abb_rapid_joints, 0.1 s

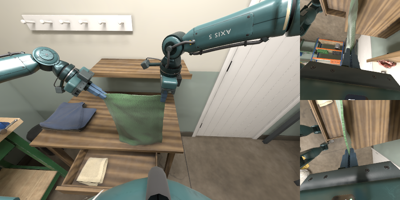R joints 128 13 -126 92 -52 61 -31, 473 -31 1144, 8 9 -99, 100 1 8, 3. L joints 104 65 -103 97 133 -65 111, 473 219 1150, 6 -68 -73, 100 0 8, 2. Torso joints 497. Base. Head 3 40. Camera 114 4 1435, 76 4 -64, 5 -100 0
T_ROB_R: MoveAbsJ [128.0,13.3,-126.1,92.4,-52.4,61.2,-30.8], vmax, fine, tool0;
T_ROB_R: g_MoveTo 2.7;
T_ROB_L: MoveAbsJ [104.4,65.0,-103.4,97.5,133.3,-65.0,111.0], vmax, fine, tool0;
T_ROB_L: g_MoveTo 2.5;
Set_torso [497.2];
Set_base [0.0,0.0,0.0];
Set_head [3.0,40.1];

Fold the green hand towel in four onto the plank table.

T_ROB_R: MoveAbsJ [127.4,12.7,-127.3,92.1,-54.5,58.6,-30.5], vmax, fine, tool0;
T_ROB_R: g_MoveTo 0.0;
T_ROB_L: MoveAbsJ [102.9,64.2,-103.4,96.3,132.5,-62.7,108.9], vmax, fine, tool0;
T_ROB_L: g_MoveTo 0.0;
